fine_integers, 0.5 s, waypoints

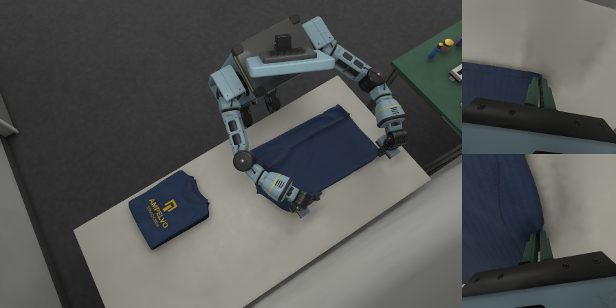R 655 -227 16, 1 2 -100, 100 -1 1, 6. L 647 316 14, 0 -1 -100, 100 -2 0, 5. Base. Camera 797 -596 1623, -33 14 -93, 52 85 -5
65479,-22716,1587,-22255,-22067,-230,608,64691,31649,1448,22389,22018,-92,531,0,0,0

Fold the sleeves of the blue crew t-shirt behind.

64935,-22744,1199,-22247,-22066,-150,578,64162,31636,1057,22269,22210,-66,525,-29,-4,0
